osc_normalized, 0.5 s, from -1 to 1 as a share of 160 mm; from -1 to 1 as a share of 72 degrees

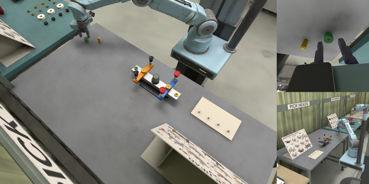R 509 -516 54, -1 0 -100, 50 -87 0, 37. Base. Camera 951 228 775, -40 -31 -86, -63 78 1

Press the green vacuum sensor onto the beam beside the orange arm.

[0.008, -0.015, -0.146, 0.000, 0.000, 0.000, -0.04, 0.000, 0.000, 0.000]
